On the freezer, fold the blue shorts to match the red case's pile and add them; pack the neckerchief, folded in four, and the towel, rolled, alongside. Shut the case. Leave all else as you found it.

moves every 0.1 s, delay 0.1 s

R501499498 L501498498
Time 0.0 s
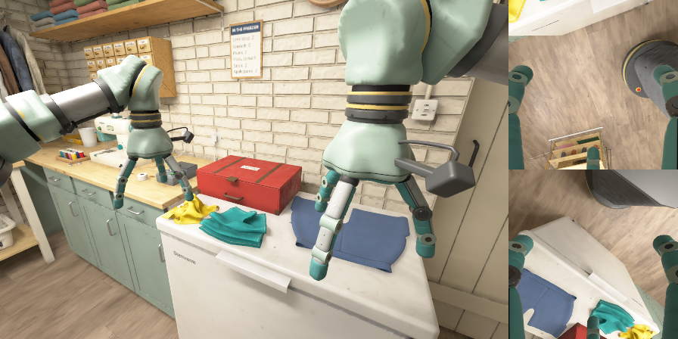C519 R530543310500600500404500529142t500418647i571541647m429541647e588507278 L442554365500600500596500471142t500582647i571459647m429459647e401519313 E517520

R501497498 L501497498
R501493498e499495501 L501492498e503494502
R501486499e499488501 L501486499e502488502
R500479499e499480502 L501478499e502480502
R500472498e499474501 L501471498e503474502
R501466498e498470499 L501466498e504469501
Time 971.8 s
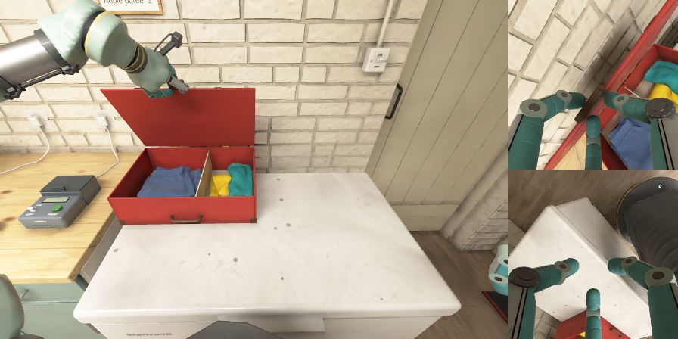C535 R579565278500599515405504469040t500472647i524514646m476514647e632515224 L444540400518557580590524464025t500522645i516491644m483490644e383528308 E520536

L500514471501506497500t500499500i499501500m501500500
L500515472501506497500t500498500i498501500m503501499
L500516473501506497500t500498500i498501500m503501499
L500517473501506498500t500498500i498501500
L500518474501507498500t500503502i505497503m495497503
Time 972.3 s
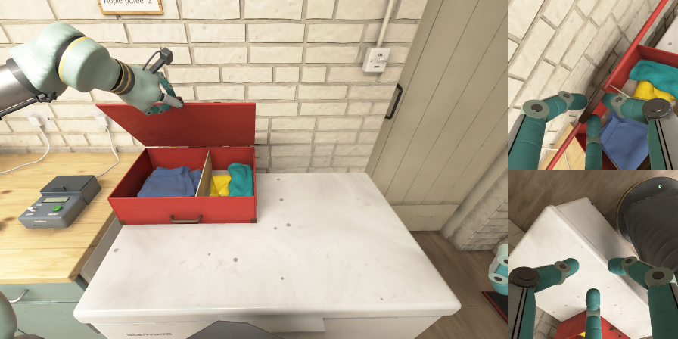C535 R579565278500599515405504469040t500472647i524514646m476514647e632515224 L444546389527554580588520457020t500520645i514492644m484491644e375536302 E520536

L500519475501507499500m494496504
L500520476502507499500m493495503
L500522477502506500500m498498501
L500522477502506500500t500501500m500500499
L501523478502506500500
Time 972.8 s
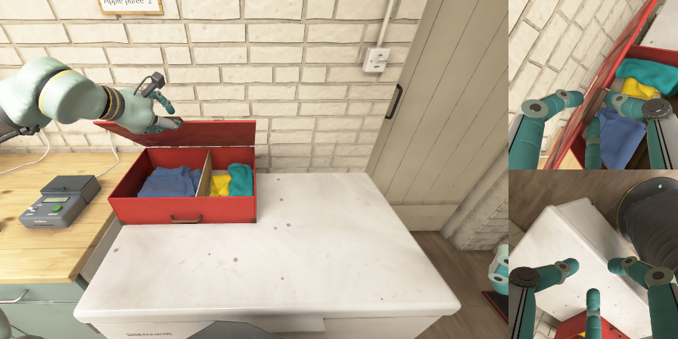C535 R579565278500599515405504469040t500472647i524514646m476514647e632515224 L444555379535552578584519449030t500523647i519489647m479487648e369545295 E520536

L501523479503507500500m501501499
L501525480503507500500
L500525481503507500500
L500526482503507501500
L500526483504507501500
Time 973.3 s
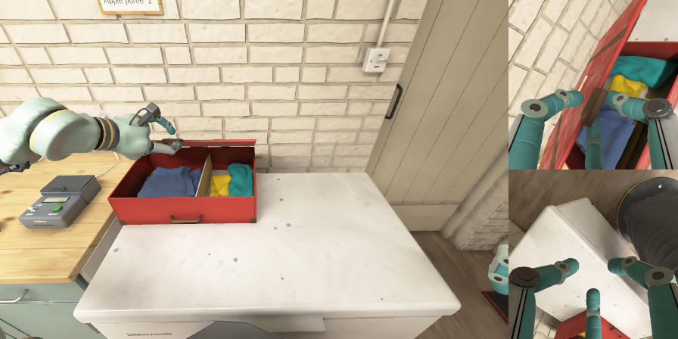C535 R579565278500599515405504469040t500472647i524514646m476514647e633515224 L445565371542549576579522443030t500523647i519489647m480488647e364554287 E520536

L501526484504507502500t500499500e494518482
L501525485504506502500e495518484
L501523488504506502500
L500521489504506501500
L500519491503505501500
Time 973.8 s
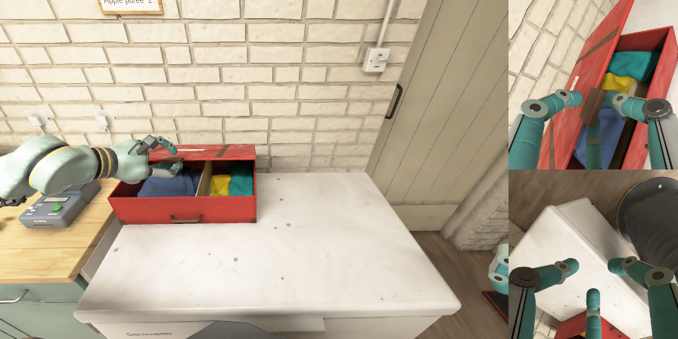C535 R579565278500599515405504469040t500472647i524514646m476514647e633515224 L445576365548546575573527437030t500523647i519489647m480489647e362561279 E520536

L500516492502504501500
hold
hold
L500500498500501500500t500499499
hold
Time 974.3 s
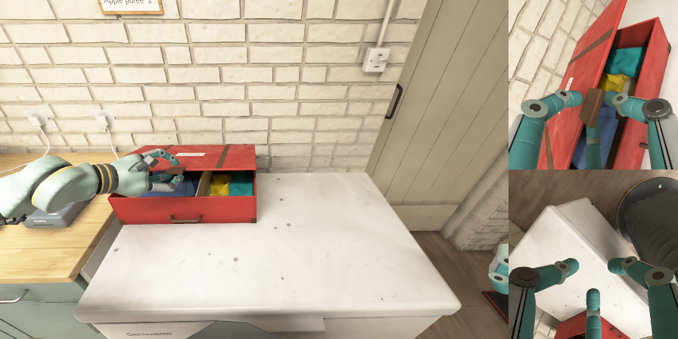C535 R579565278500599515405504469040t500472647i524514646m476514647e633515225 L445582363551544574569530434030t500523647i519489647m480489647e361564275 E520536

hold
Lt500499500
L501501498501501500500
L501506496502502501500
L502511494502503501500
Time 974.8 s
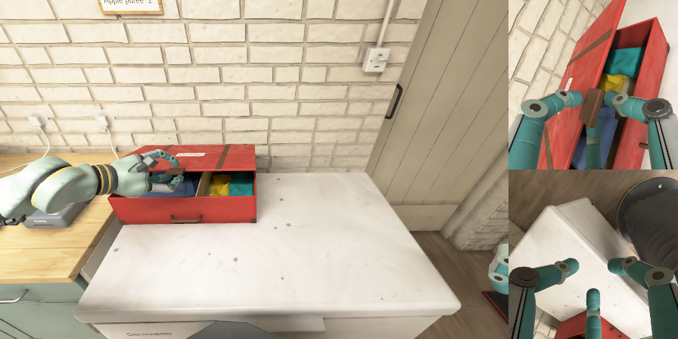C535 R579565278500599515405504469040t500472647i524514646m476514647e632515225 L445583363552544573568530433029t500523647i519489647m480489647e361564275 E520536

L502515493503503502500
L503516493503503502500
L503518493504503502500
L503518493504503502500
L502518493503503503500m501500500
